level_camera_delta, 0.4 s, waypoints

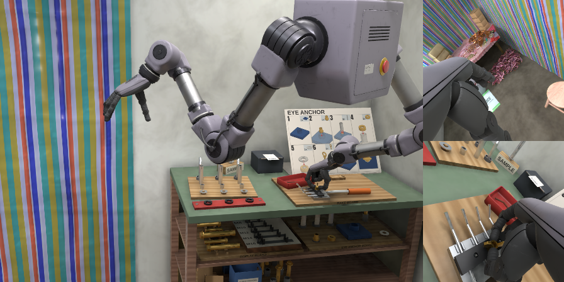R 432 669 1670, -1 100 -1, -66 0 75, 3, tips 15 32 108, 22 56 109, 5 45 63, -12 41 57, -28 39 52. L -243 322 1350, -4 100 4, 100 4 7, 96, tips 15 12 123, 26 -105 124, 5 -106 125, -16 -106 122, -40 -102 103. Base. Camera 704, 1 28 96, 100 -3 0

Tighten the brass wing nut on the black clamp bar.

R502506496500599500497t505526486i498478484m500501499r500501500l500501499 L500500500500500500500 B500500500
